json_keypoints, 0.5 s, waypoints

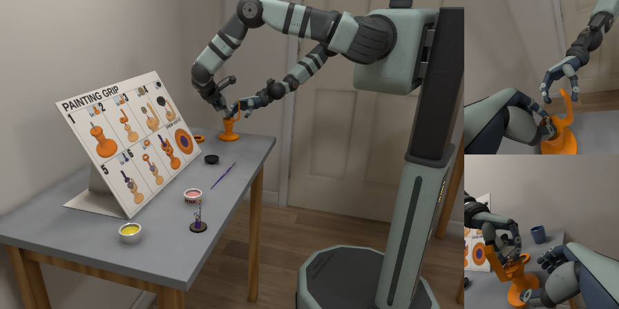R 526 141 875, -25 87 -42, 96 27 -1, 48, tips 13 9 105, 18 70 106, 3 70 105, -10 70 102. L 524 210 895, -33 -39 -86, -76 65 0, 6, tips 13 -26 104, 13 -53 105, 5 -37 55, -9 -36 49. Base. Camera -244 1151 1258, 57 -72 -40, -78 -62 0
{"right": {"points": [556.3, 36.6, 926.2, 493.6, 131.8, 875.6, 558.8, 150.3, 874.9], "thumb": [12.5, 9.3, 104.6], "index": [17.6, 69.7, 105.5], "middle": [3.4, 69.7, 105.3], "ring": [-10.4, 70.1, 102.2]}, "left": {"points": [563.6, 256.4, 998.5, 514.3, 218.3, 895.1, 534.5, 201.2, 895.2], "thumb": [12.6, -26.1, 104.4], "index": [12.7, -53.4, 104.9], "middle": [5.3, -36.8, 54.7], "ring": [-8.6, -36.0, 48.5]}, "base": [0.0, 0.0, 0.000]}

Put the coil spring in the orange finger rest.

{"right": {"points": [556.3, 36.6, 926.2, 493.5, 131.7, 875.6, 558.9, 150.3, 875.0], "thumb": [12.7, 9.4, 104.6], "index": [17.6, 70.1, 105.5], "middle": [3.4, 69.5, 105.3], "ring": [-10.4, 70.5, 102.2]}, "left": {"points": [563.3, 256.8, 991.4, 516.7, 216.6, 887.9, 532.0, 203.7, 888.0], "thumb": [13.3, -32.9, 102.5], "index": [14.0, -47.1, 103.4], "middle": [5.2, -36.8, 55.4], "ring": [-8.6, -36.0, 48.4]}, "base": [-0.1, 0.1, 0.000]}
